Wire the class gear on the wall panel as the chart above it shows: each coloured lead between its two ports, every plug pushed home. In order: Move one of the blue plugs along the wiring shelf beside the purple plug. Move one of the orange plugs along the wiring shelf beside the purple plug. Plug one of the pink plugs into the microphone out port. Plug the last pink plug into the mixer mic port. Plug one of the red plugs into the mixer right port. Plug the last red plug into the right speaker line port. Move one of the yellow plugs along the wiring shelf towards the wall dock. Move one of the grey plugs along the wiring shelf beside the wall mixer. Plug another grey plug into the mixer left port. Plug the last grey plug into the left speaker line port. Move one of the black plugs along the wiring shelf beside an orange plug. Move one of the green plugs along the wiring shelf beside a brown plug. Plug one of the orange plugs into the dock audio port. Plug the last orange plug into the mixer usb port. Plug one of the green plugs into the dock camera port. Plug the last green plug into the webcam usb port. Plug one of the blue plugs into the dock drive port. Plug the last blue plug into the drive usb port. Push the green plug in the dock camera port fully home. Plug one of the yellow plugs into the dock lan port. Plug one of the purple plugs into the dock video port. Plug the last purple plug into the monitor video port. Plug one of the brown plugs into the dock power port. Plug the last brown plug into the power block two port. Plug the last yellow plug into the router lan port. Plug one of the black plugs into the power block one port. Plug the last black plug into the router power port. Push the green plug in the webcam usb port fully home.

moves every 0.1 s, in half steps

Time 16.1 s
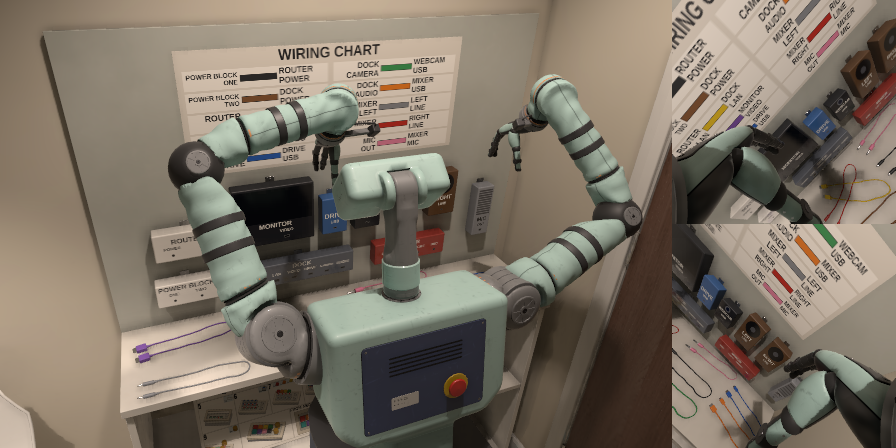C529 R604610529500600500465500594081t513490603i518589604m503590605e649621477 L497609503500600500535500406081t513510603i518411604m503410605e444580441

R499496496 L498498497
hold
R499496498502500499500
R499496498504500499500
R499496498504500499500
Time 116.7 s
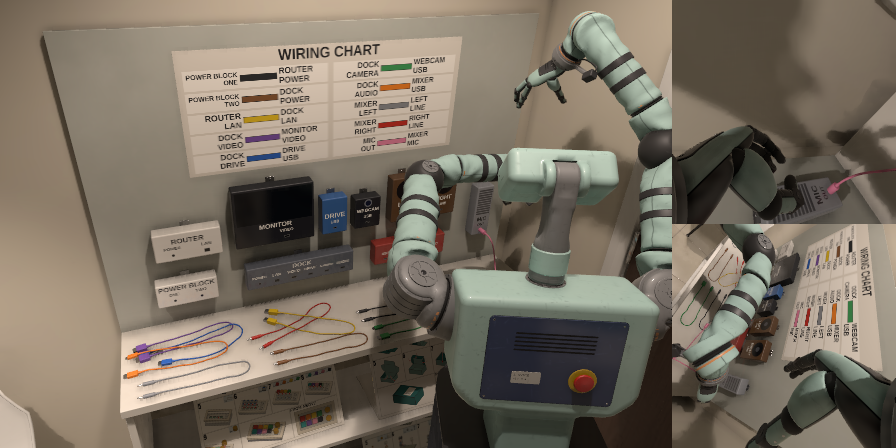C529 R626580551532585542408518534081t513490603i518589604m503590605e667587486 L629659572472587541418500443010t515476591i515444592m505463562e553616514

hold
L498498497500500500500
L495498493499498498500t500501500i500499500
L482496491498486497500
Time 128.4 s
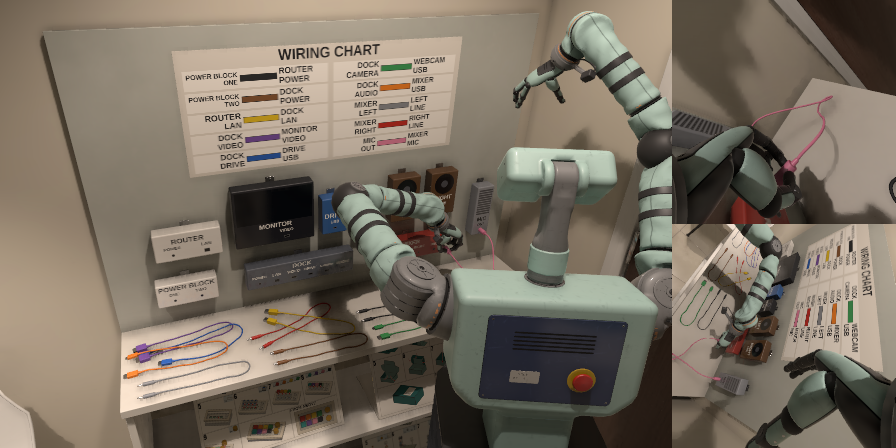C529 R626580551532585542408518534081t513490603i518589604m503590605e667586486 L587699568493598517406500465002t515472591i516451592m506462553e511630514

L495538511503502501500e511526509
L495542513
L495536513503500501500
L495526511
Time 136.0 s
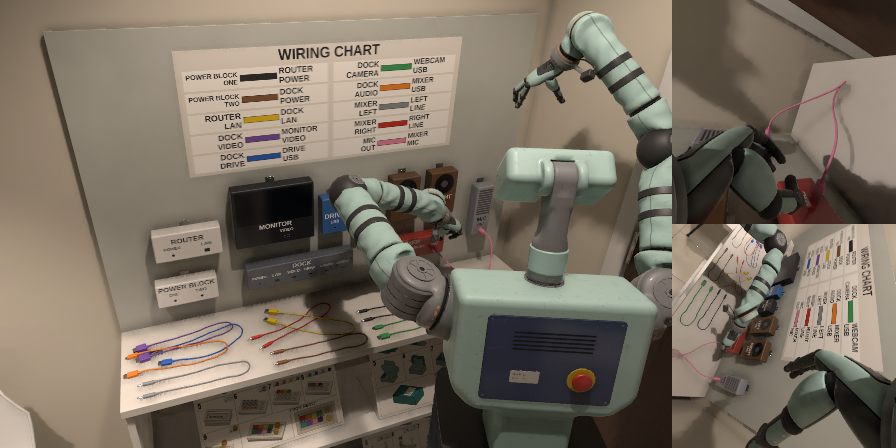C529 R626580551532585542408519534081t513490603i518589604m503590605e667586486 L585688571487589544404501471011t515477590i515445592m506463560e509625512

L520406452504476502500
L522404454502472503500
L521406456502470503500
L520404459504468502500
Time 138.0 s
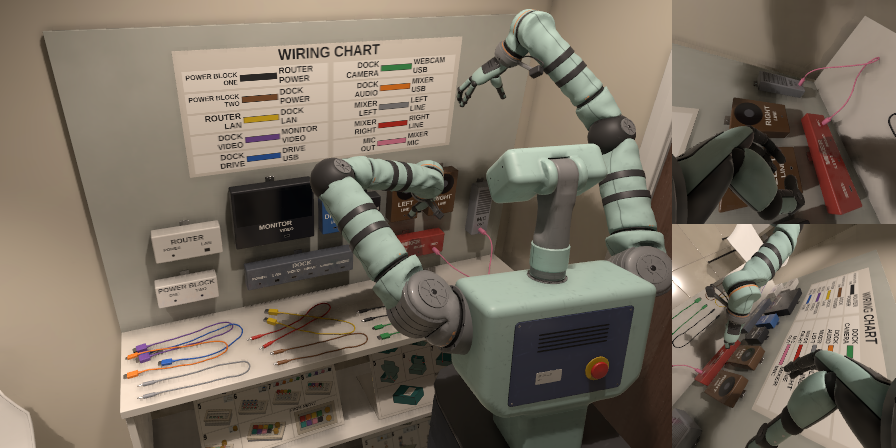C529 R592580556519585550402519506081t513490603i518589604m503590605e651586506 L557659553461587531439500421010t515477590i515445592m506464562e501602479

B503492555
B502494544
B502496530
B501498514
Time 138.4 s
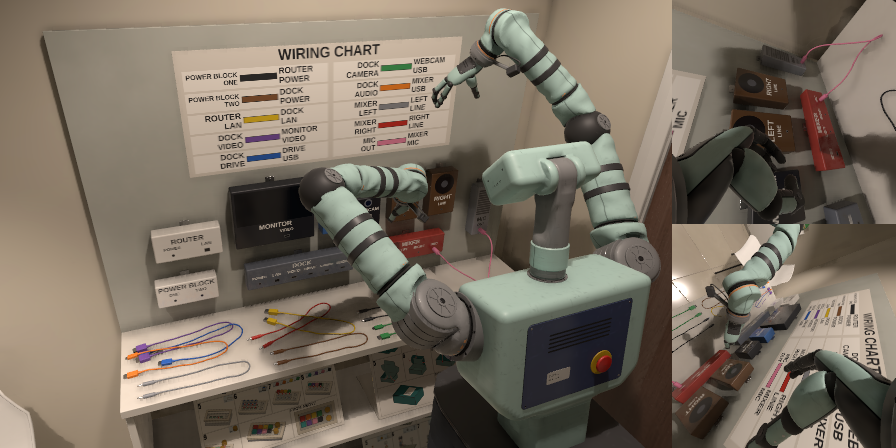C529 R576580555512585552402519492081t513490603i518589604m503590605e642586514 L541659546457587525450501413010t515477590i515445592m506464562e496602466

hold
hold
L463496474501488497500t500499500i500501500 B500500500
L425496454499476496500t500498499i500503499
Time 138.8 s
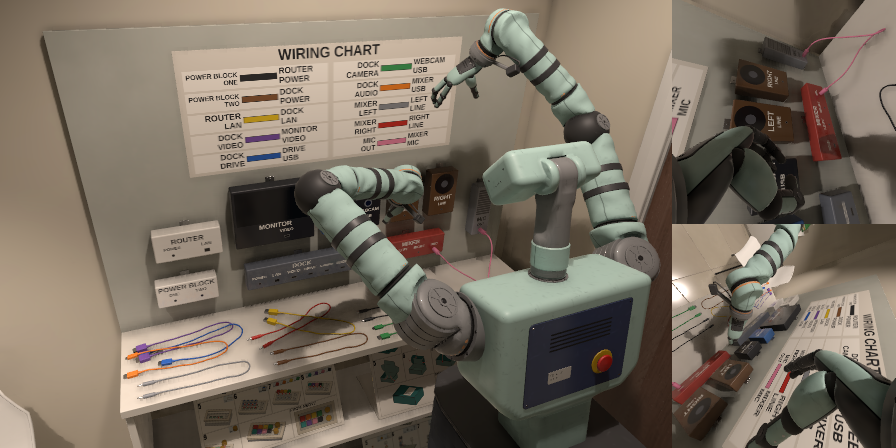C529 R576580555511585552402518491081t513490603i518589604m503590605e641586514 L535659543456587522456501410010t515476590i515445592m506464562e494602463

L410496447499474496500t500499500i500501500
L409496446499472496500t500497499i501503499
L409498446499470496500t500500501i500499500
L412496446499472496500
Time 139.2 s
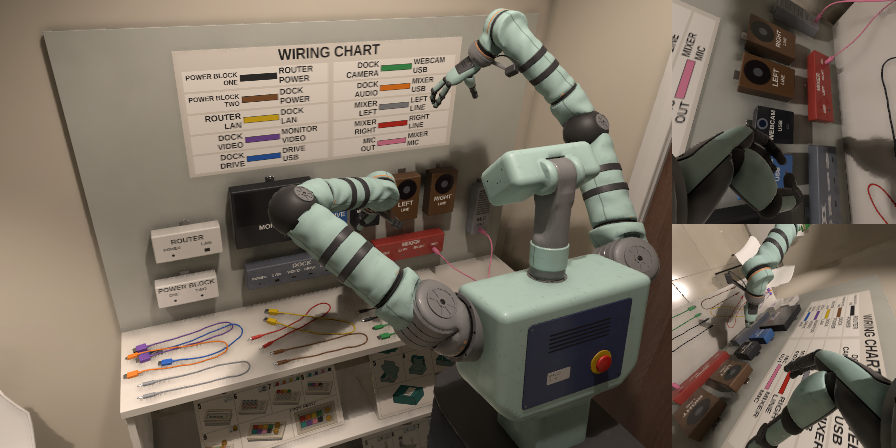C529 R575580555511585552402518491081t513490603i518589604m503590605e641586514 L515659531456589514476503403007t515475590i515447591m506464562e484603448

L413496448497472495500i499499501e471508433
L413496448497472495500
L412496446499472496500
L410496447499470496500
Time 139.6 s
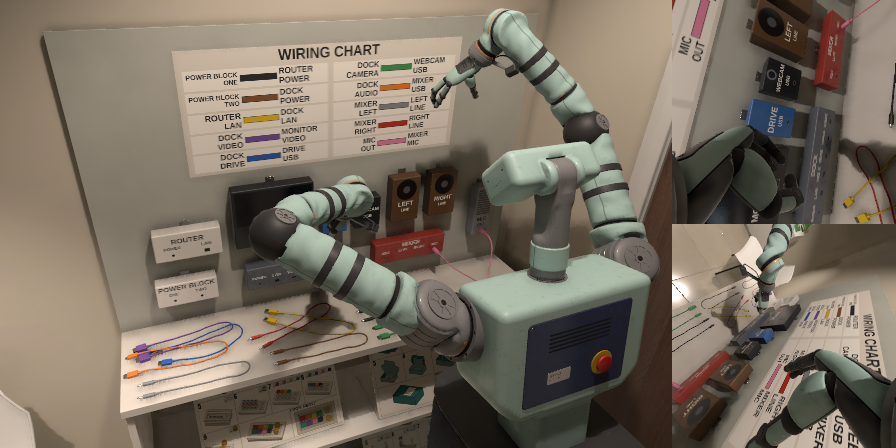C529 R576580555511585552402518491081t513490603i518589604m503590605e641586514 L495659520458591504496503400008t515475591i515446592m506464562e477607432

L410496447498470497500
L410496447498472497500
L412496446499472496500
L413496448499472496500
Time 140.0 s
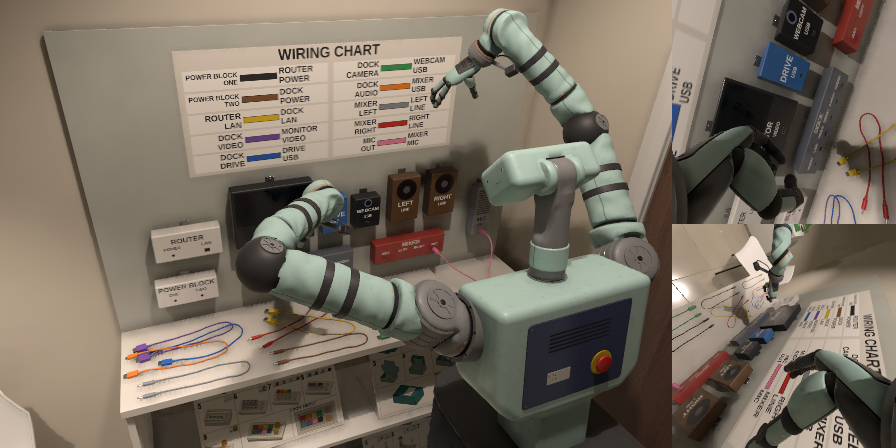C529 R575580555511585552402519491081t513490603i518589604m503590605e641586514 L475659508462592495517502402008t515475591i515446592m506464562e473613418

L414504450498470497500
L418514452498468497500
L435532462499464498500
L455554473500464500500
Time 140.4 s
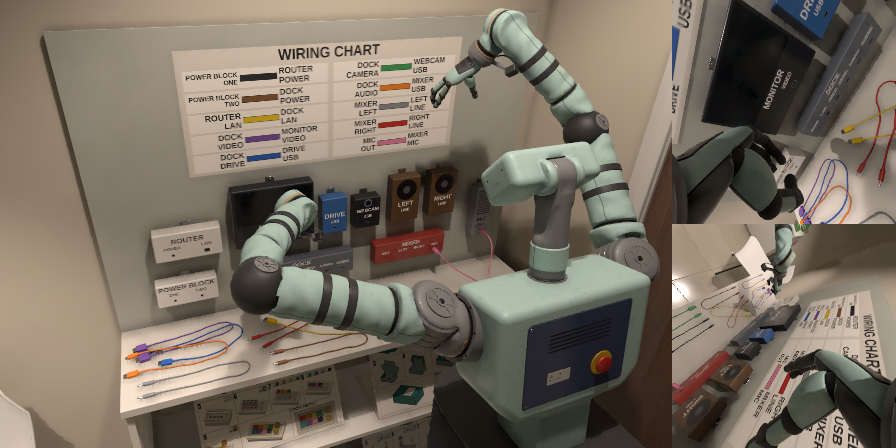C529 R575580555511585552402519491081t513490603i518589604m503590605e641586514 L459665499468593485542500409008t515475591i515446592m506464562e473617410

L475574485500464500500
L491586494500464500500e496496547
L499592498500464500500e496496561
L502594499501464502500e497500570
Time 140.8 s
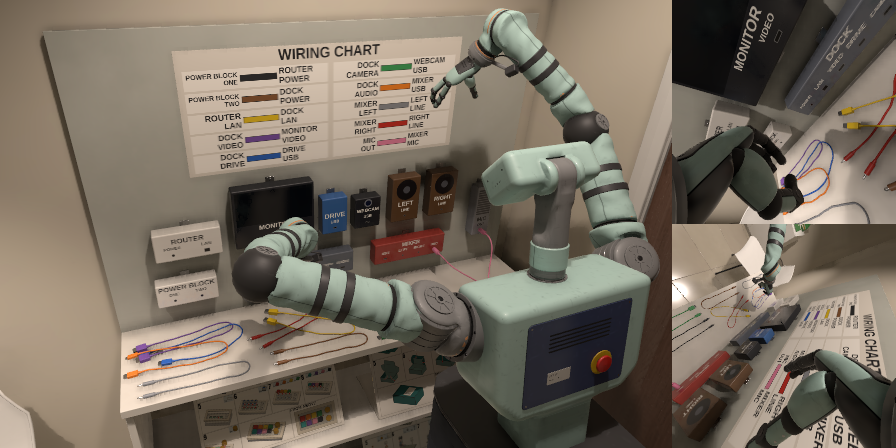C529 R575580555511585552402519491081t513490603i518589604m503590605e641586514 L456682498473594478562500422008t515475591i515446592m506464562e472618418

L502598499501466502500
L503596501500470500500
L503596501500480500500
L502596499500490500500e494544551
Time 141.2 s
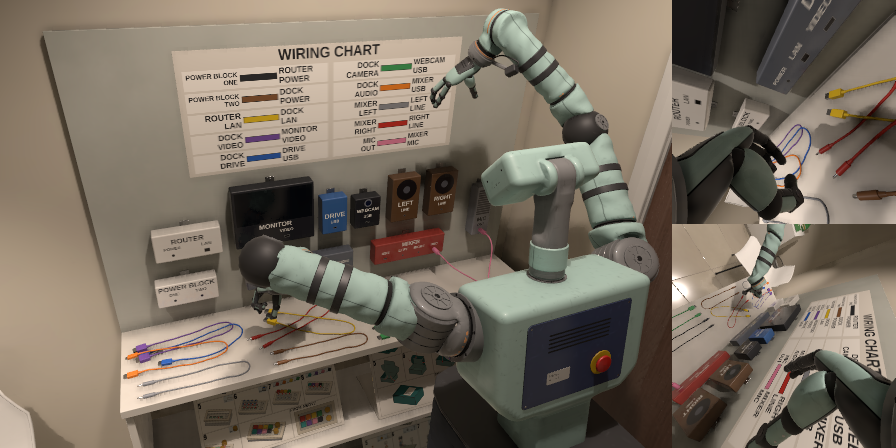C529 R575580555511585552402519491081t513490603i518589604m503590605e641586514 L456708498478593472578500438008t515475591i515446592m506464562e471621434

L503586498
L503568498503500501500
L503536498
hold
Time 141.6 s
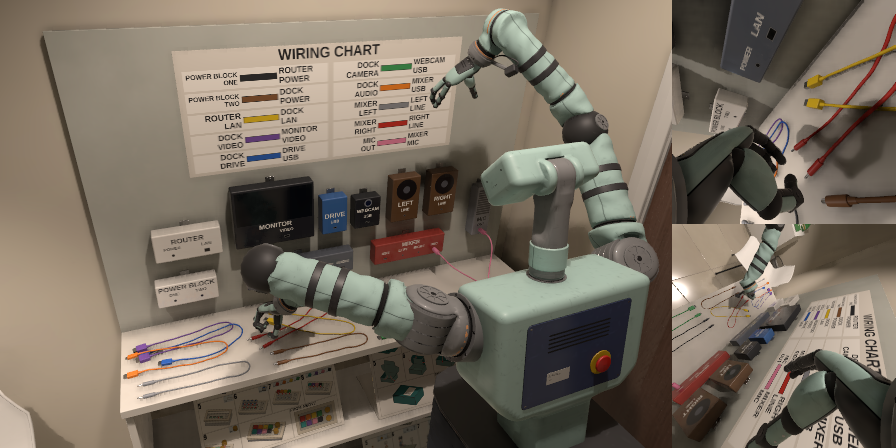C529 R575580555511585552402519491081t513490603i518589604m503590605e641586514 L456721497478593472579500439008t515475591i515446592m506464562e470629440

hold
hold
L502496499
hold
L503508501
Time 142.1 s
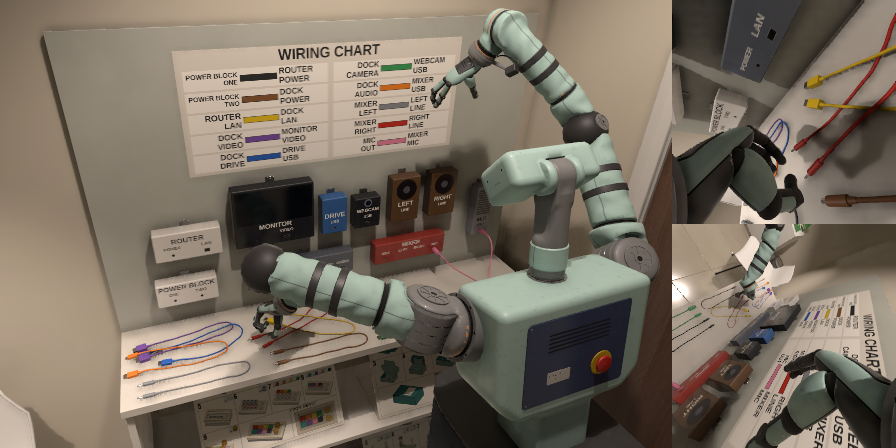C529 R575580555511585552402519491081t513490603i518589604m503590605e641586514 L456721497478594472579500439008t515475591i515446592m506464562e470630440

L505526504500502500500
L506534505
L506530505
L506524501
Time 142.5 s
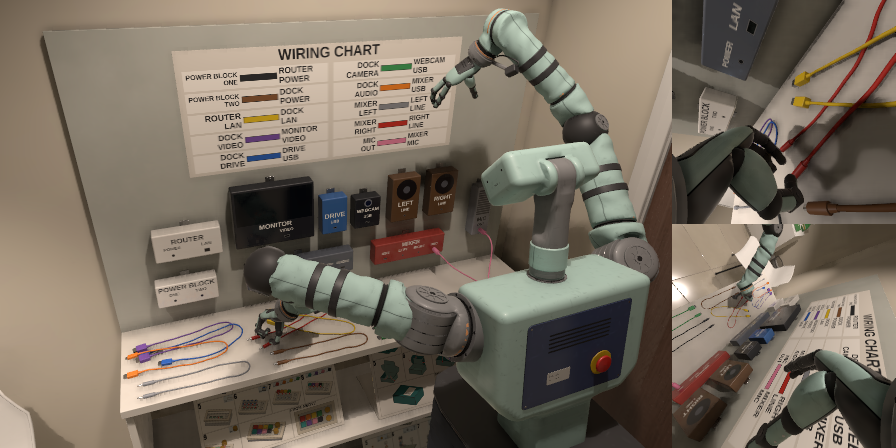C529 R575580555511585552402519491081t513490603i518589604m503590605e641586514 L457728499478593472578500438008t515475591i515446592m506464562e471634444

L504518499
L502512499
L503510498
L503506498
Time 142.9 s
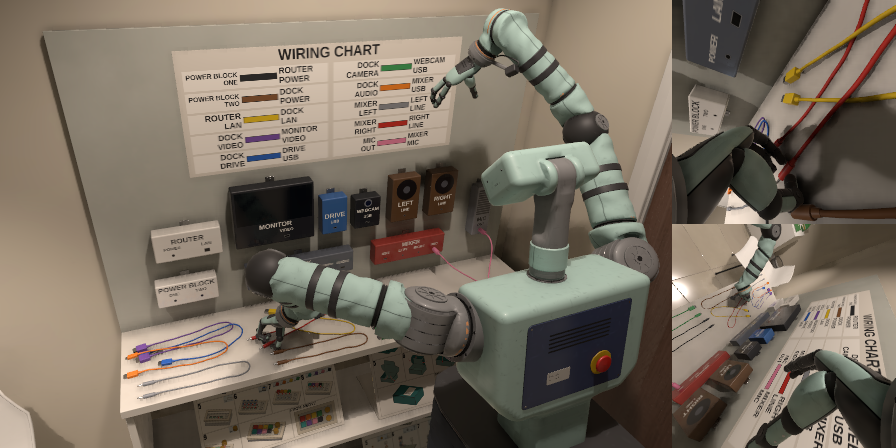C529 R575580555511585552402519491081t513490603i518589604m503590605e641586514 L457731499478593472578500438008t515475591i515446592m506464562e471636446

hold
L502502499
hold
hold
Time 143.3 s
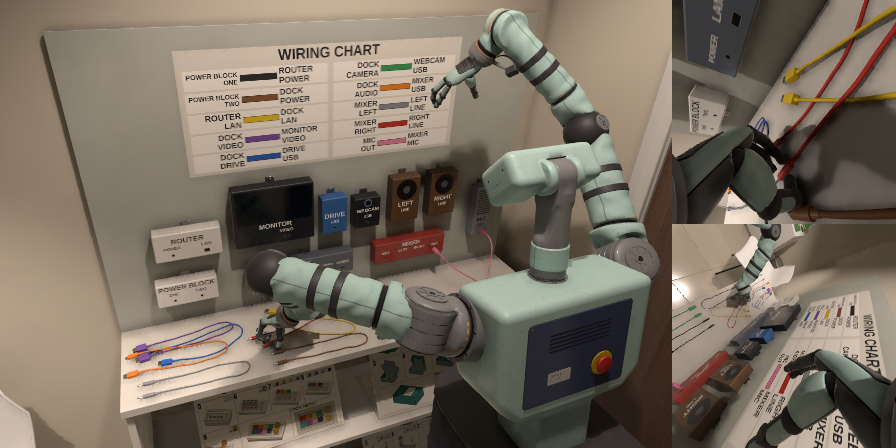C529 R576580555511585552402518491081t513490603i518589604m503590605e641586514 L457732499478594473578500438008t514475590i515446591m506464562e471636446

L502500499t500495500i500505500
L502498499
hold
Li500504500
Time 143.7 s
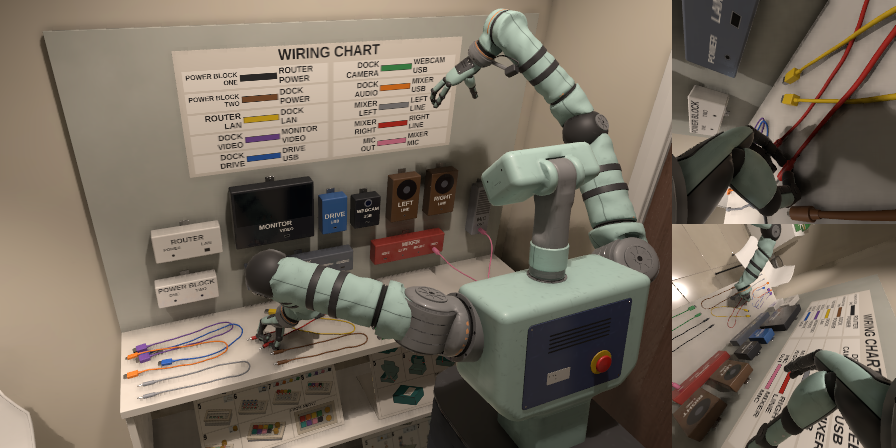C529 R575580555511585552402519491081t513490603i518589604m503590605e641586514 L457732499478594473578500438002t514471590i515450591m506464562e471636446

Li500504501
Lt500503500i500500501
Lt500500499i500501499m500500499
Lt501498498i501502498m500500497
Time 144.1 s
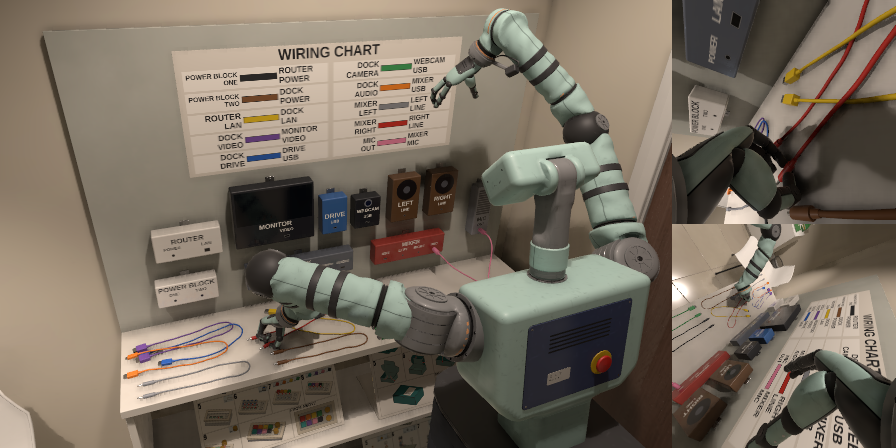C529 R575580555511585552402519491081t513490603i518589604m503590605e641586514 L457732499478594472578500438002t514472590i515452591m506464562e471636446

L501496497t501494498i501506498
L501488497t502489495i502510495m500500497
L501476497t502485492i503514492m500500497
L499464498t501490495i502510494e501480494
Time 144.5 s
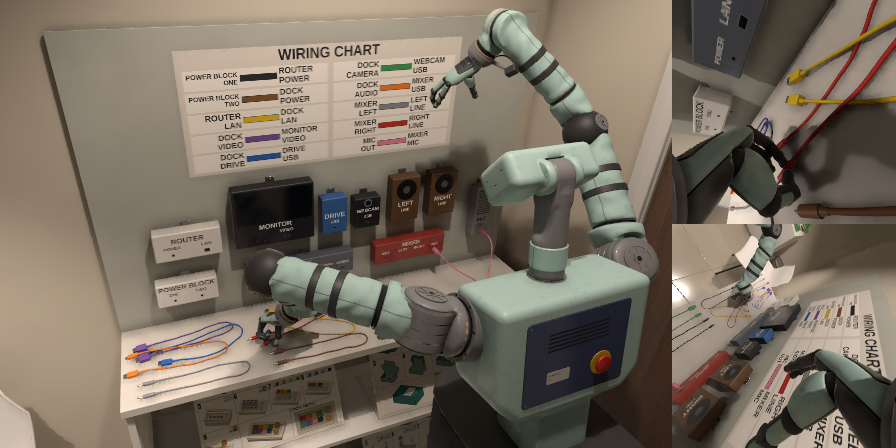C529 R575580555511585552402519491081t513490603i518589604m503590605e641586514 L457729499478594473578500438000t515470589i516453591m506464558e471635445

L498454497498502501500t501492497i501508496m500500497e500474486
L493440497495510503500e499470477
L489430498493520507500m500500497e500466468
L489424498492526510500
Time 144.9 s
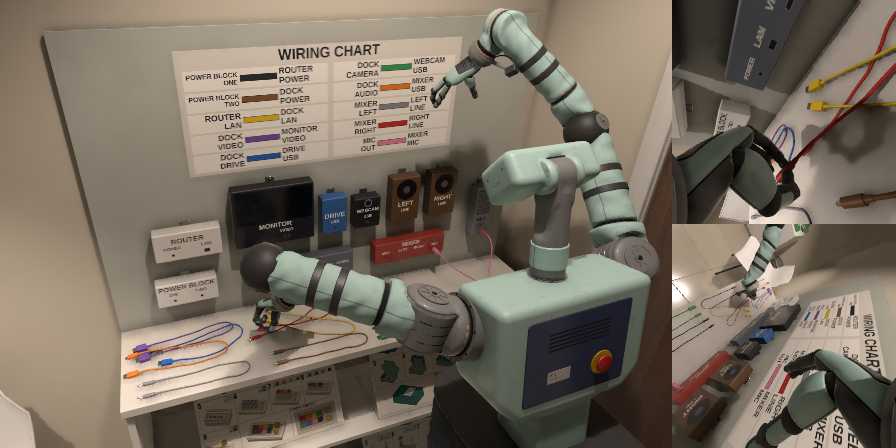C529 R575580555511585552402519491081t513490603i518589604m503590605e641586514 L454716498471592472571501430000t515470590i515453592m506464555e470628439

L489422498491528511500t501492496i502509494m500499498
L487422499491530511500
L487420499491530511500t501490495i502511493
L487420499492530513500t501488494i502512492m500499499
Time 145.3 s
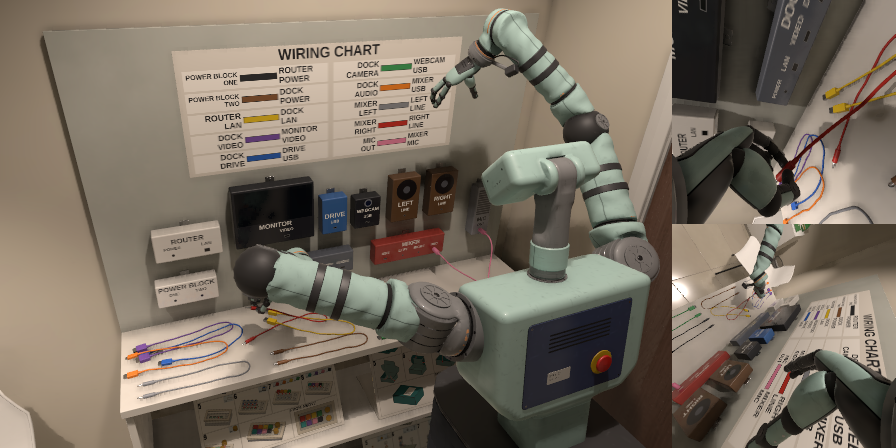C529 R575580555511585552402519491081t513490603i518589604m503590605e641586514 L451701498459587474556501417000t515470590i516453591m506463553e470622427

L487420499492530513500t501487493i502514491
L487418499493530515500t502485491i502515489
L487418499495532513500t503484490i503517487
L487418499496532512500t503484490
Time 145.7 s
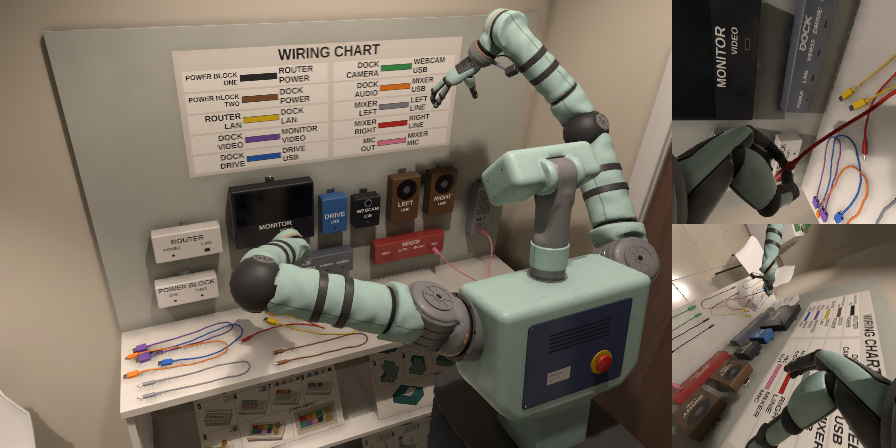C529 R575580555511585552402519491081t513490603i518589604m503590605e641586514 L447681499444581482531501405000t514469590i516453591m506462552e471620415

L487420499497530514500
L486420500497530514500
L486418500497530514500
L486418500496530515500
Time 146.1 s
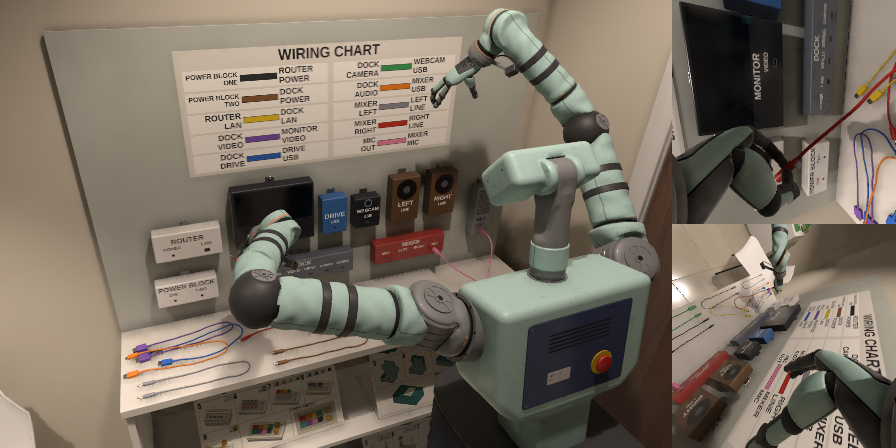C529 R575580555511585552402519491081t513490603i518589604m503590605e641586514 L443663499433574495508501400000t515469590i516454591m506462552e472621406

L487422499496530512500
L494452499498518508500
L499482498
Lt502486492i504515489
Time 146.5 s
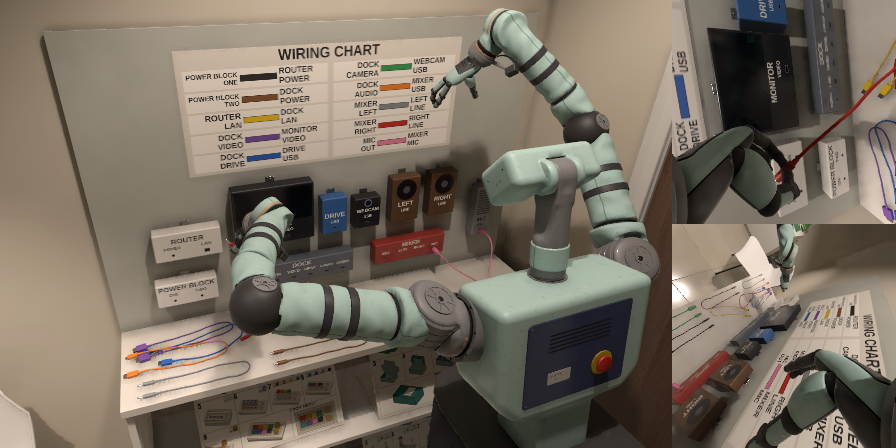C529 R575580555511585552402519491081t513490603i518589604m503590605e641586514 L441655500429571502497500400000t515469590i516454591m506462552e473621402

Lt501490495i503511492
Lt501494498i502508495m500500499
hold
hold
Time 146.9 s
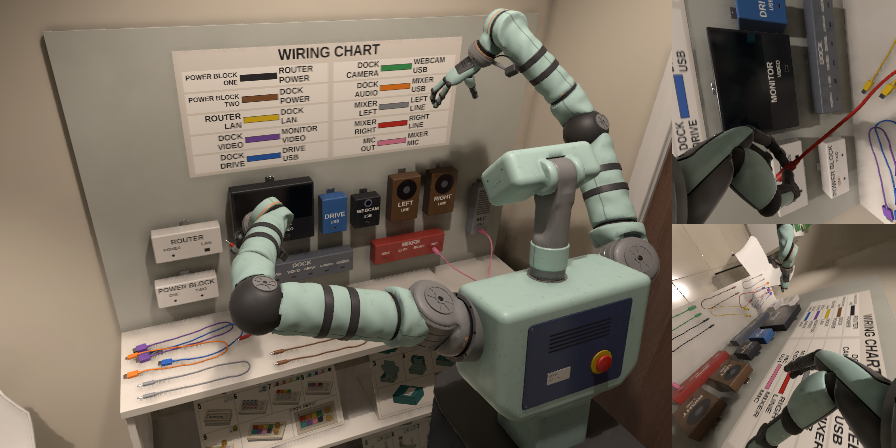C529 R575580555511585552402519491081t513490603i518589604m503590605e641586514 L441655500429571502497500400000t515470590i517454592m506462552e473621402

Lm500500501
hold
hold
hold
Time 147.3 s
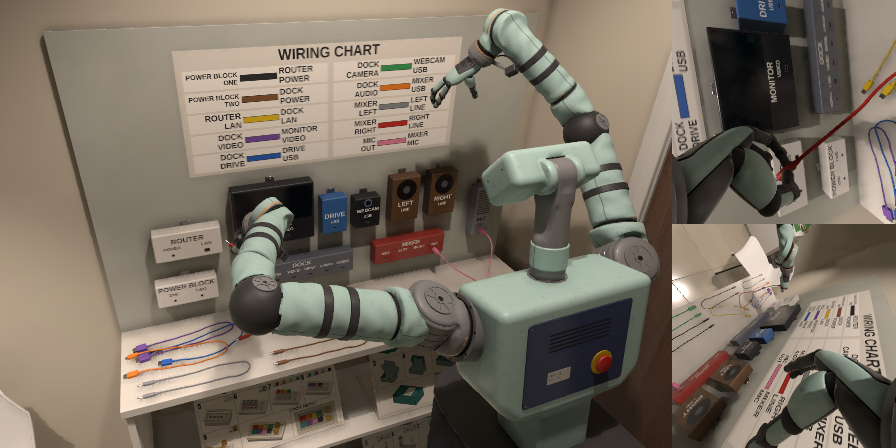C529 R575580555511585552402519491081t513490603i518589604m503590605e641586514 L441655500429571502497500400000t515470590i518454592m506462553e473621402

hold
hold
hold
hold
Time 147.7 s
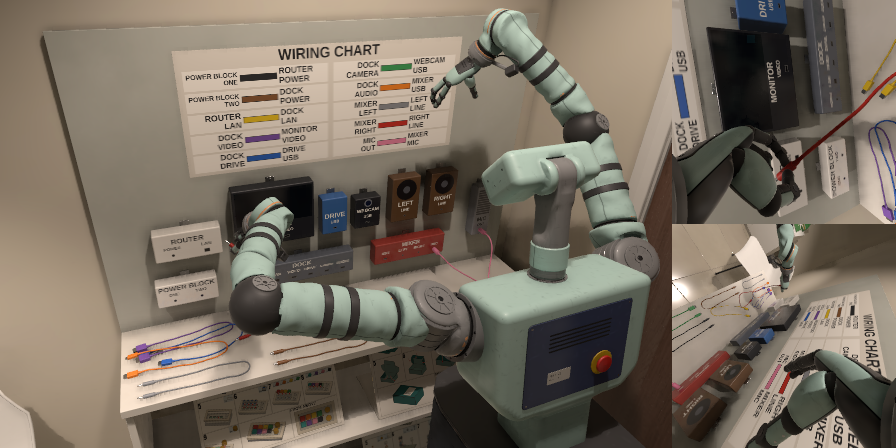C529 R575580555511585552402519491081t513490603i518589604m503590605e641586514 L441655500429571502497500400000t515470590i518454592m506462553e473621402

hold
hold
L532498515501512502500
L563502532501522504500
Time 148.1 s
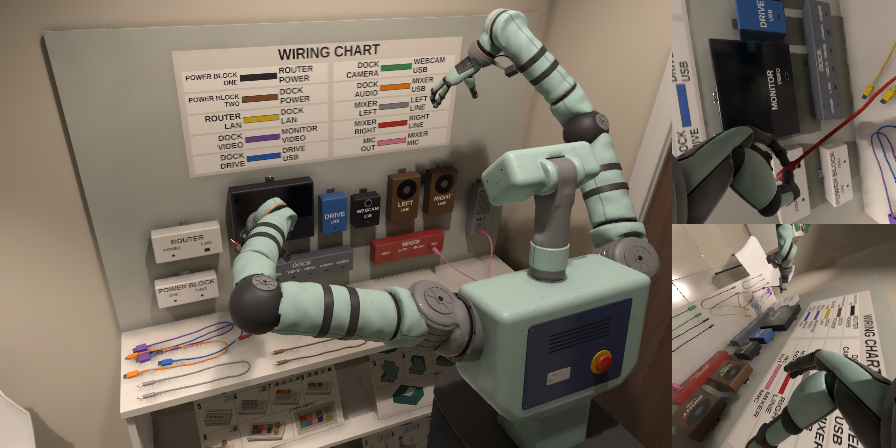C529 R575580555512585552402519491081t513490603i518589604m503590605e641586514 L445656502429570506491500400000t515470590i518454592m506462553e473621403

L578502539502528506500t502492496i500509493
L586502543502532506500t501493497i499508494
L589504545503532508500i501509494
L589506545503532508500t501490495i502510493e497486538
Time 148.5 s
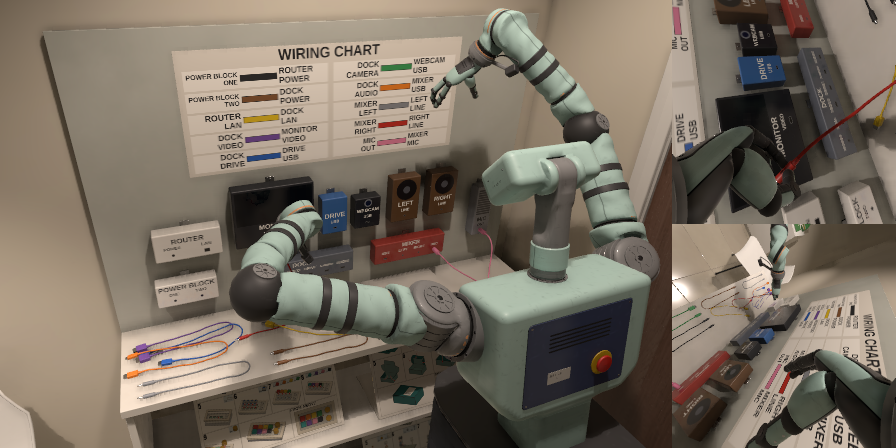C529 R575580555511585552402519491081t513490603i518589604m503590605e641586514 L464657513429566524469500405000t515470590i516454591m506462553e472619408

L588504544502534506500t502488494i503512492e501480543
L588502544503534505500t502486492i503513490
L587504545503532505500t502485492i503515489
L586504548503532505500t502483490i504516487
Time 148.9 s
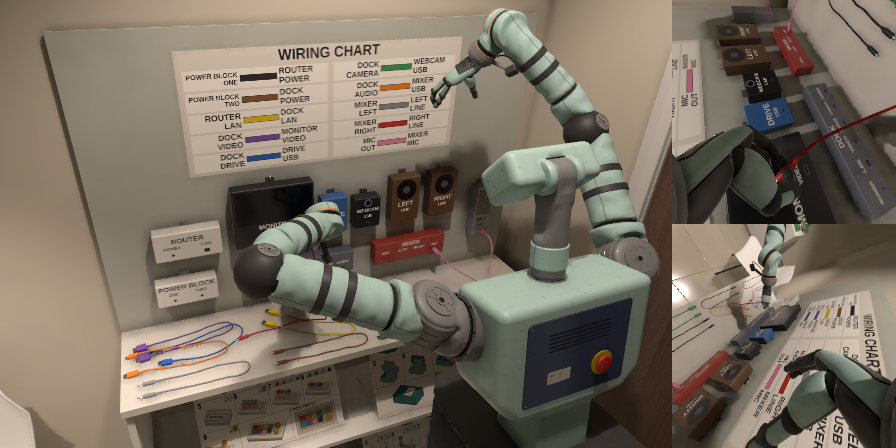C529 R575580555511585552402519491081t513490603i518589604m503590605e641586514 L483659523434562542446500416000t516469590i516454591m506462553e472615417

L584504549503534505500
L581504551505534504500t502484490
L581502554504534502500e510490568
L582502553504534502500e513490569
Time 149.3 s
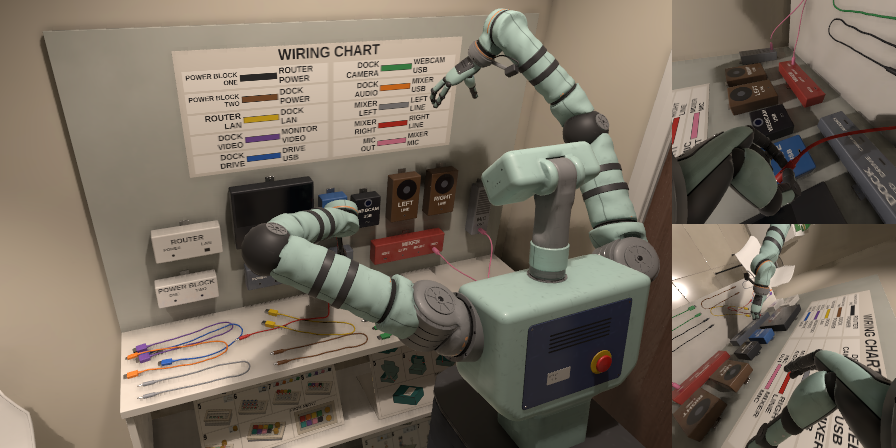C529 R575580555512585552402519491081t513490603i518589604m503590605e641586514 L501660536445559559427500432000t516469590i516454591m506462553e474613431

L581502554505532504500e514496570
L581502554507532503500e517500571
L581502554507532503500e520504571
L581502554505532504500
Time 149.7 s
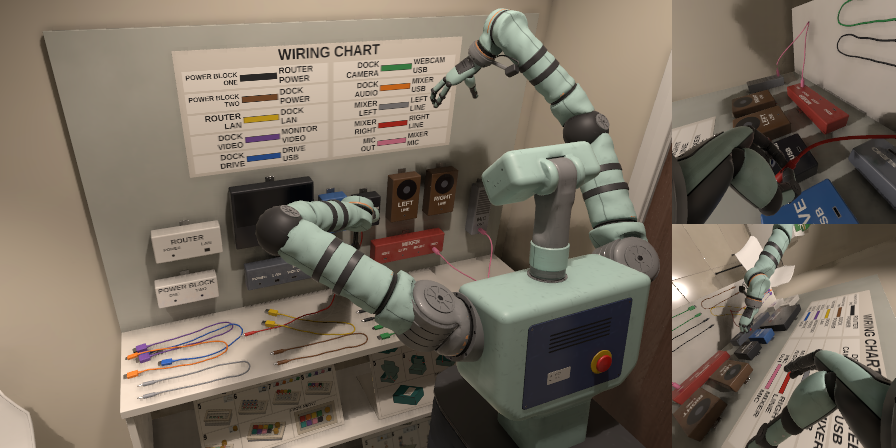C529 R575580555511585552402519491081t513490603i518589604m503590605e641586514 L517661547457556571414500449000t516469590i516454591m506462553e478612446

L583502550504526502500
L586500548503520501500
L588498544503514501500
L590498540503510501500
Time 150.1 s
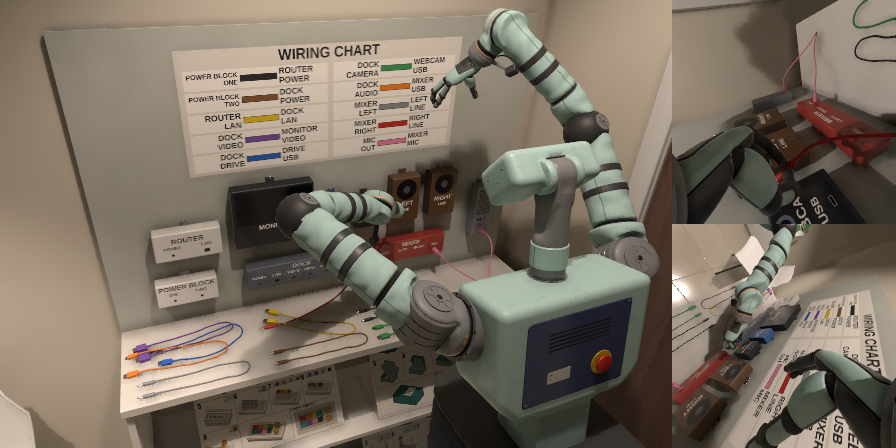C529 R575580555511585552402519491081t513490603i518589604m503590605e641586514 L539662559469554578407500464000t516469590i516454591m506462553e485613461

L594498537500506500500
L594496535
L596496534
L596496534t500484491e572504562
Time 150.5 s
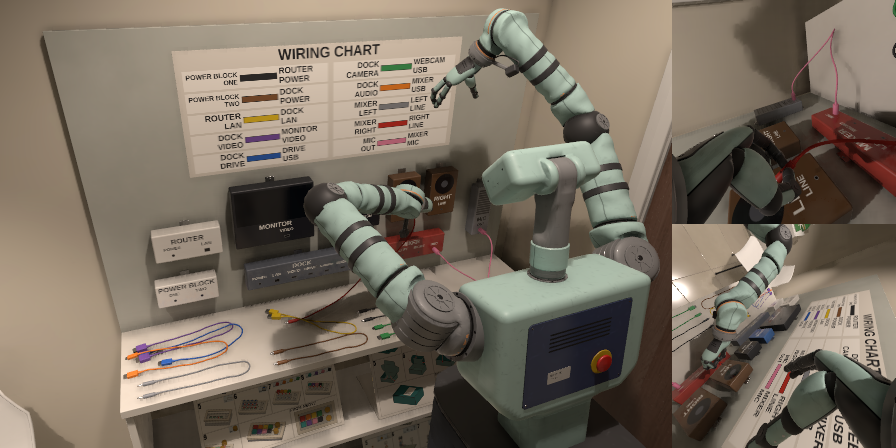C529 R576580555511585552402519491081t513490603i518589604m503590605e641586514 L560663567471555579406499466000t516469590i516454591m506462553e498614476

L594496535499498498500
L593496533
L593496533
L593496533499500498500
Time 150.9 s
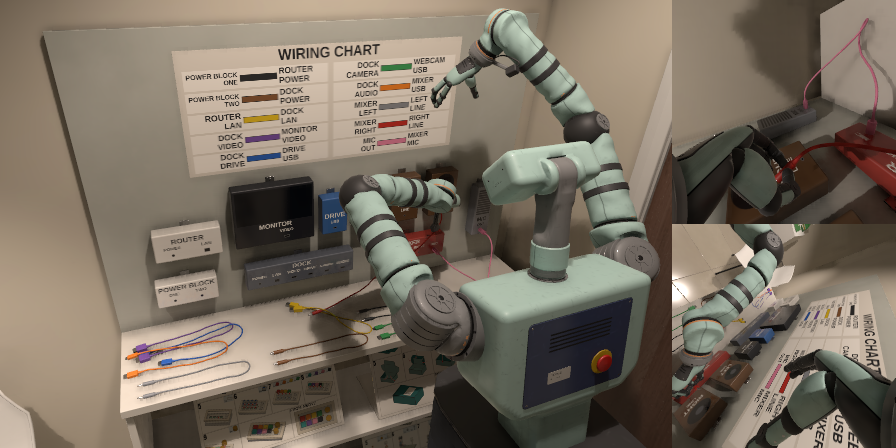C529 R576580555511585552402518491081t513490603i518589604m503590605e641586514 L578663574470556578406499465000t516469590i516454591m506462553e515614487

L590502528496500498500
L578510519492500496500
L540522492482500491500e542500508
L499536467472500488500e502490496
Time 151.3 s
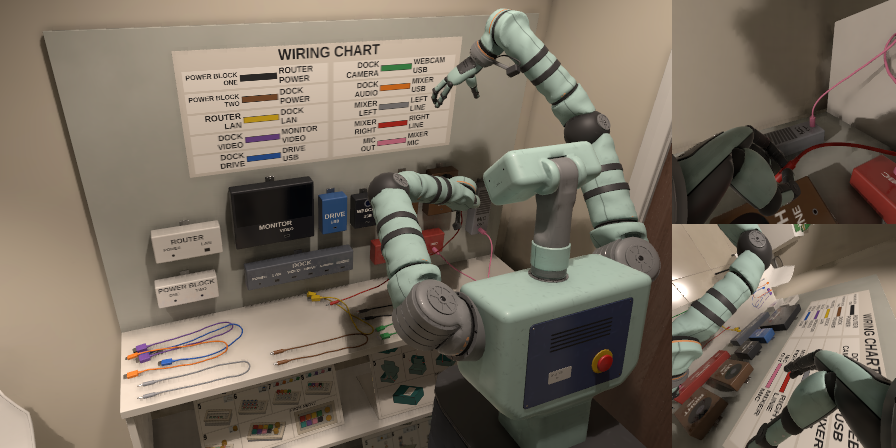C529 R576580555511585552402518491081t513490603i518589604m503590605e641586514 L593668576473565571406499465000t515469590i516454591m506462553e531615492

L474544455468500485500e474498494
L462548456465500485500
L455558466467500487500
L451568478467498487500
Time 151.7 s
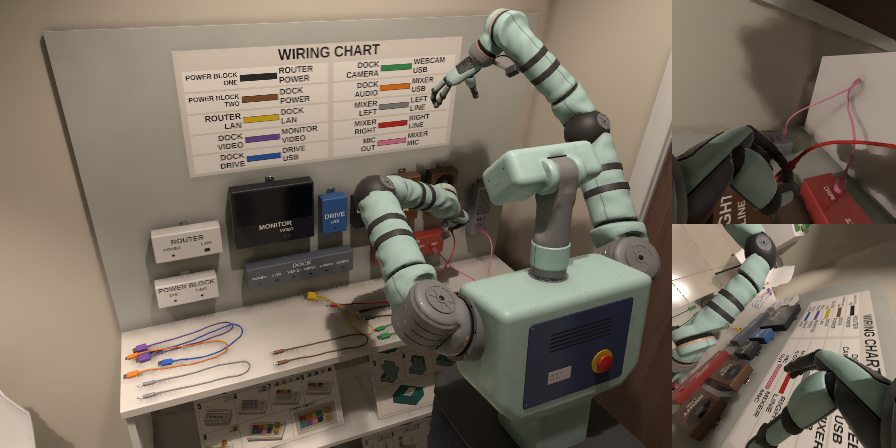C529 R576580555511585552402518491081t513490603i518589604m503590605e641586514 L585681567481583552406500465000t515469590i516454591m506462553e524616490

L448574492467496487500
L448576499469498487500t501487493i504515488
L450570501475498488500t500491496i503512491m500500499
L458558499480498492500t499494498i502510493
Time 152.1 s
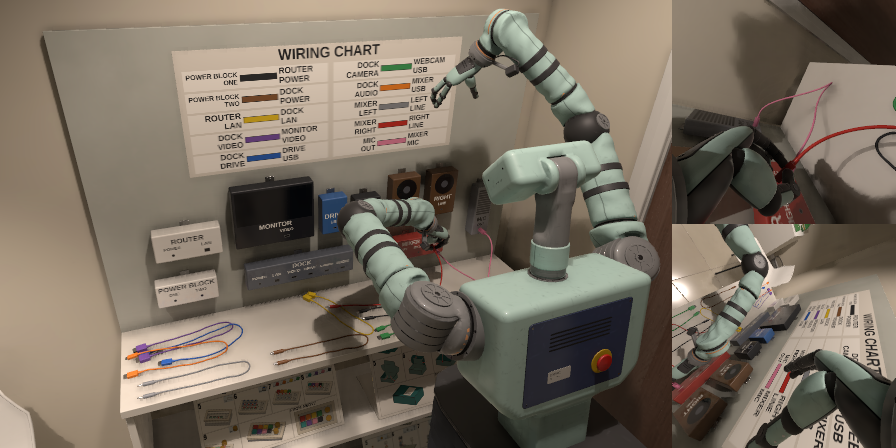C529 R576580555511585552402518491081t513490603i518589604m503590605e641586514 L574698567488594532407501463000t515469590i516454591m506462552e515632492

L476532497488498496500t500492497i503511492
Lt499493497i502509493
Lt500494498i502509494
Lm500500501
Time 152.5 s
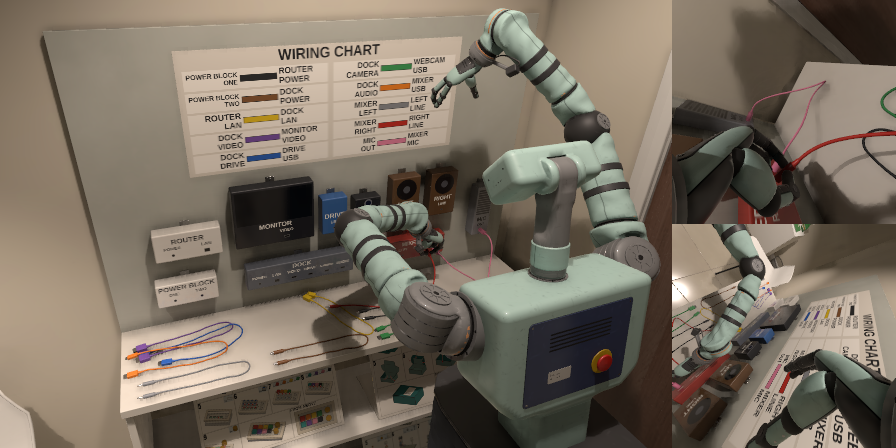C529 R576580555511585552402518491081t513490603i518589604m503590605e642586514 L572701567489595529407500463000t514470590i515454591m506462552e513637492

Li502509494
L499498498
hold
hold
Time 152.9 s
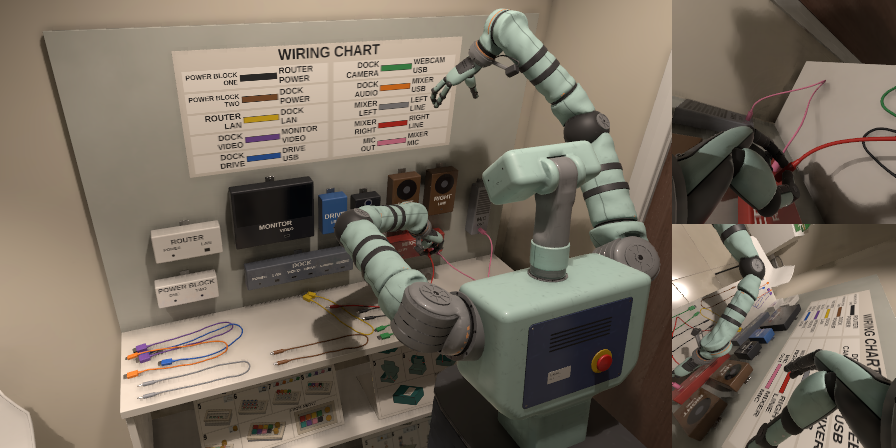C529 R576580555511585552402518491081t513490603i518589604m503590605e641586514 L572701567489595529407500462000t514470590i516454591m506462553e513637492

hold
hold
hold
hold
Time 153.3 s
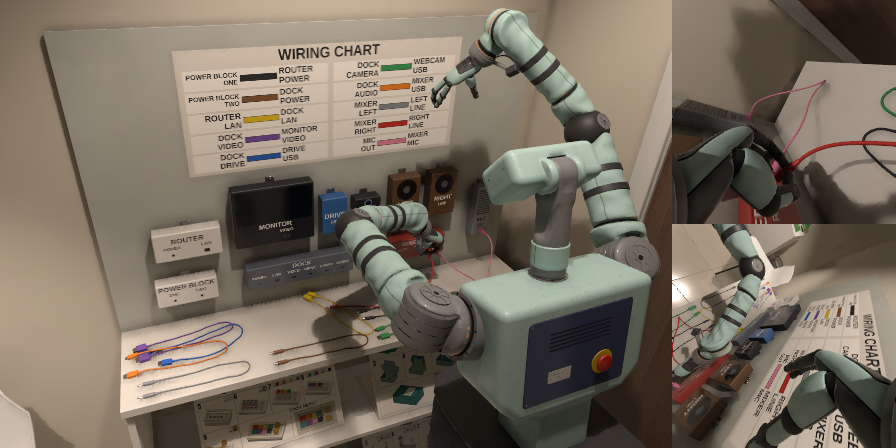C529 R576580555511585552402518491081t513490603i518589604m503590605e641586514 L572701567489595529407500462000t514470590i516454591m506462553e513637492

hold
hold
hold
hold
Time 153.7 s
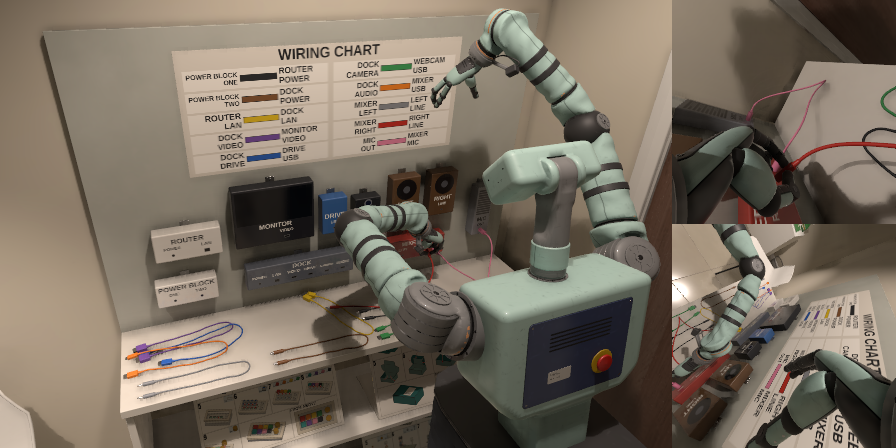C529 R576580555511585552402518491081t513490603i518589604m503590605e641586514 L572701567489595529407500462000t514470590i516454591m506462553e513637492

hold
hold
L496514505502502499500
L494532512503502501500
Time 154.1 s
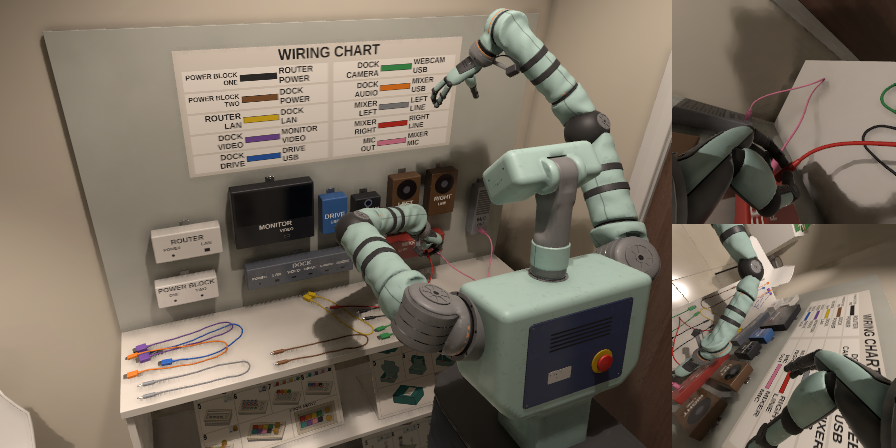C529 R576580555511585552402518491081t513490603i518589604m503590605e641586514 L572704568489595529407501463000t514470590i516454591m506462553e513639492

L492536513t501493497i502509493
L492530510
L494520509503502501500t501492496i502510492
L494512509t501493497i502509493
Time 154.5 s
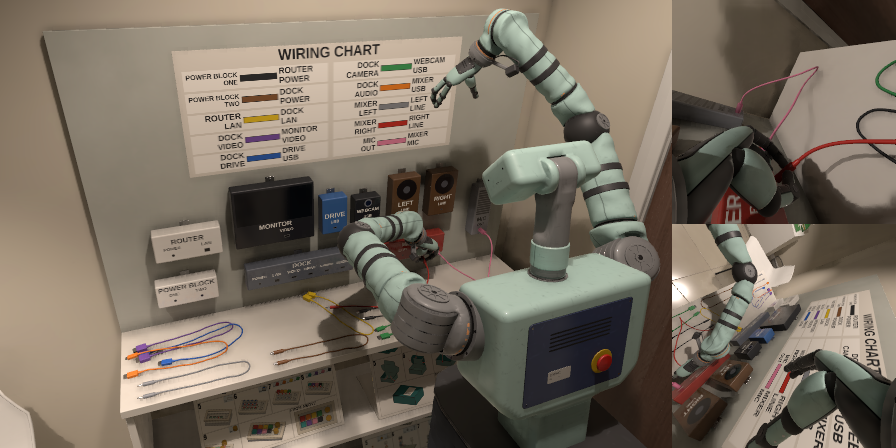C529 R576580555511585552402518491081t513490603i518589604m503590605e641586514 L570710571489595530407501464000t514470590i516454591m506462553e515646493

L496506508t501494498i502509494
L498502508
L498498504
hold
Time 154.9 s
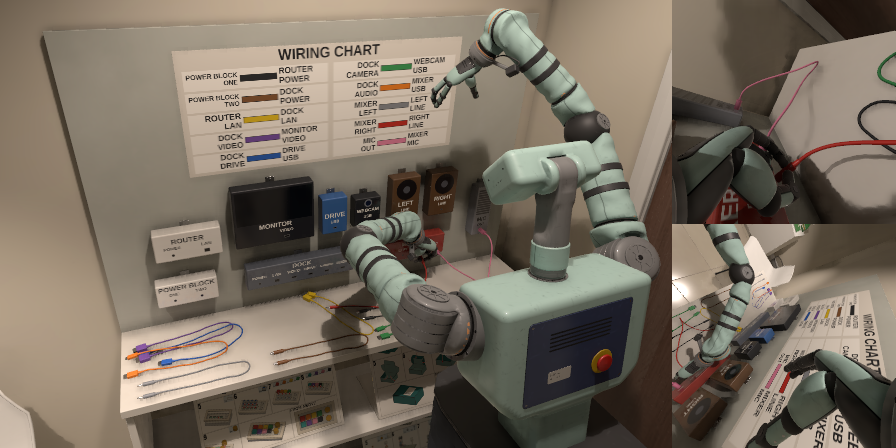C529 R576580555511585552402518491081t513490603i518589604m503590605e641586514 L570711573489595531407501464000t514470590i516454591m506462553e516649493

hold
L501496497
hold
hold
L497496499497500499500
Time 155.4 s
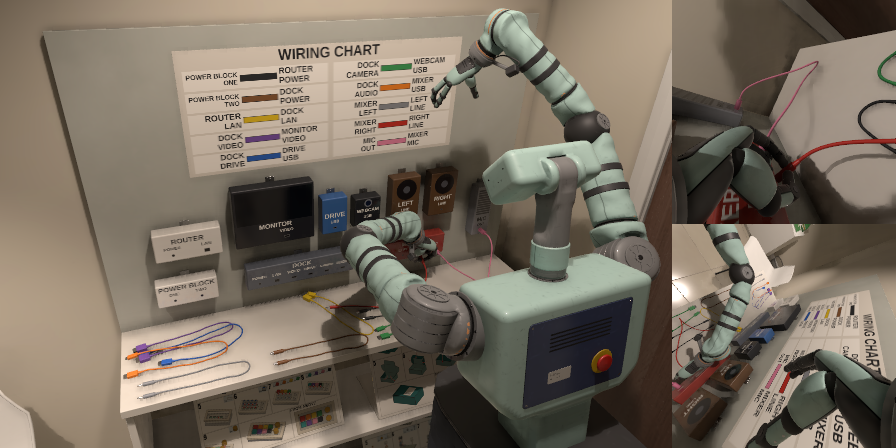C529 R576580555511585552402518491081t513490603i518589604m503590605e641586514 L570711573489594531407501464000t514470591i516454591m506462553e516649493

L497496502
L498496504
L498496501
hold
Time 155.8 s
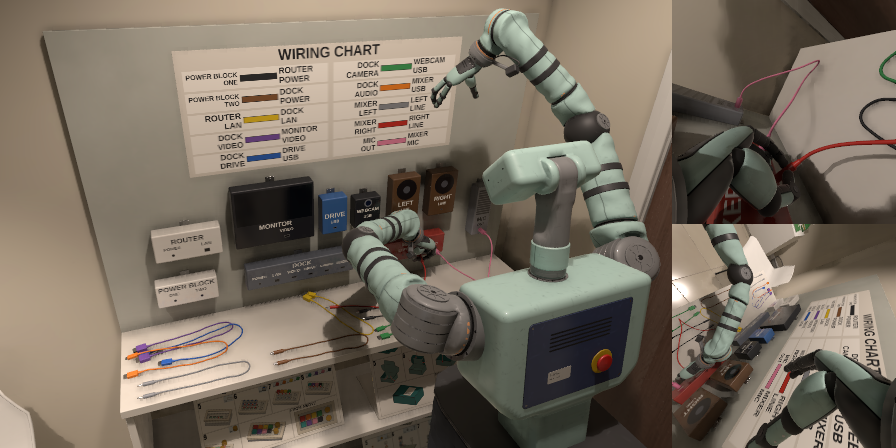C529 R576580555511585552402518491081t513490603i518589604m503590605e641586514 L569711574489595529407501464000t515470591i516454591m506462553e517650493

L499496498
hold
hold
hold
